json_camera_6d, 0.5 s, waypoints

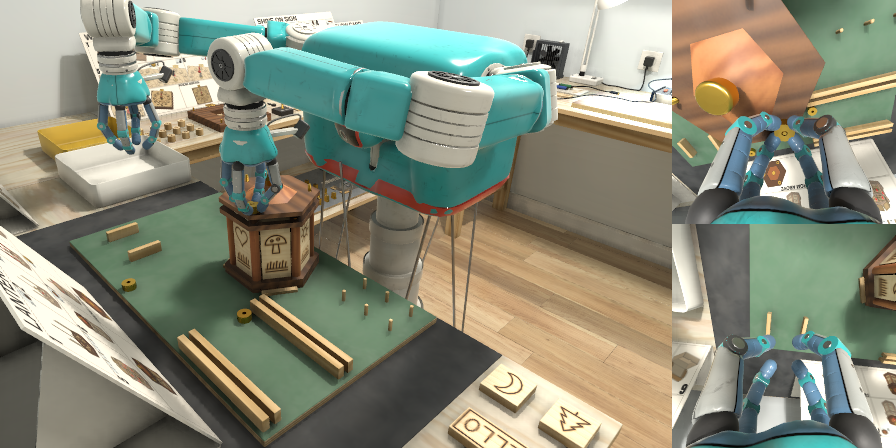R -362 -144 914, -1 87 49, 12 48 -87, 30, tips 0 -22 123, 21 0 123, 0 22 123, -21 0 123. L -130 -32 792, -1 88 48, 96 14 -23, 15, tips 0 14 123, 14 0 122, 0 -14 122, -14 0 122. Base. Camera 524, 2 -88 -48
{"right": {"position": [-0.362, -0.144, 0.914], "rotation": [0.993, -0.044, 0.107, 0.115, 0.485, -0.867], "gripper": 0.030, "thumb": [0.000, -0.022, 0.123], "index": [0.021, 0.000, 0.123], "middle": [0.000, 0.022, 0.123], "ring": [-0.021, 0.000, 0.123]}, "left": {"position": [-0.130, -0.032, 0.792], "rotation": [0.269, -0.458, 0.848, 0.963, 0.141, -0.229], "gripper": 0.015, "thumb": [0.000, 0.014, 0.123], "index": [0.014, 0.000, 0.122], "middle": [0.000, -0.014, 0.122], "ring": [-0.014, 0.000, 0.122]}, "base": [0.000, 0.000, 0.000]}

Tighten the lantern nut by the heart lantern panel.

{"right": {"position": [-0.362, -0.144, 0.914], "rotation": [0.993, -0.044, 0.108, 0.115, 0.485, -0.867], "gripper": 0.030, "thumb": [0.000, -0.022, 0.124], "index": [0.022, 0.000, 0.124], "middle": [0.000, 0.022, 0.124], "ring": [-0.021, 0.000, 0.123]}, "left": {"position": [-0.129, -0.032, 0.792], "rotation": [0.294, -0.453, 0.841, 0.956, 0.153, -0.252], "gripper": 0.018, "thumb": [0.000, 0.017, 0.123], "index": [0.016, 0.000, 0.123], "middle": [0.000, -0.016, 0.123], "ring": [-0.017, 0.000, 0.123]}, "base": [0.000, 0.000, 0.000]}
